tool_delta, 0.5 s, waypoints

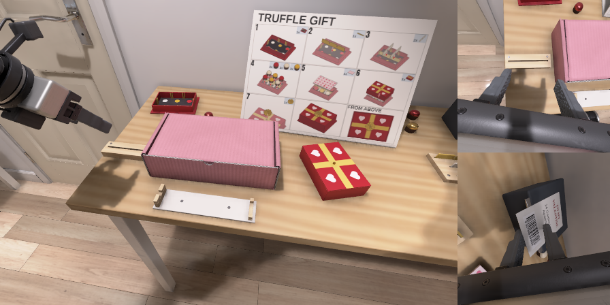R 677 312 414, 22 66 72, 20 -75 63, 30. L -268 249 336, 21 85 49, 92 0 -38, 69. Base. Head 9 45. Camera 1198, 0 70 71, 100 0 0

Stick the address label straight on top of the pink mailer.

R500510497500500499470 L500500500 B500500500 E500500
